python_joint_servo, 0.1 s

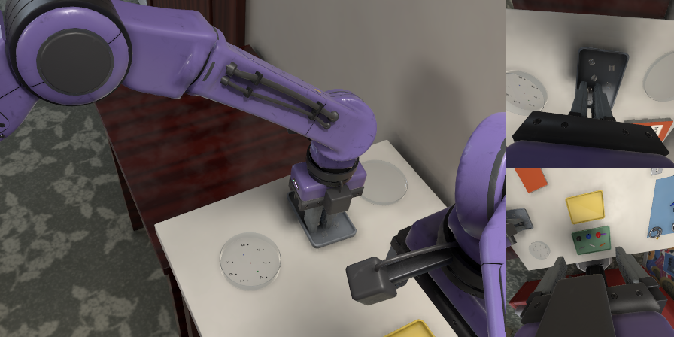R joints 125 14 63 73 95 103 -163, 549 -48 232, 0 0 -100, 0 -100 0, 94. L joints 118 1 8 67 7 -61 -72, 619 211 16, 0 0 -100, 99 -13 0, 13. Torso joints 661. Camera 317 -136 664, 30 57 -76, 90 -44 3
right.servo_j([2.178, 0.237, 1.103, 1.274, 1.657, 1.803, -2.837])
right.gripper.move(0.094)
left.servo_j([2.062, 0.022, 0.140, 1.162, 0.117, -1.067, -1.262])
left.gripper.move(0.013)
torso.move(0.661)

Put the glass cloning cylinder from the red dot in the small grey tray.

left.servo_j([2.071, 0.023, 0.141, 1.164, 0.119, -1.075, -1.260])
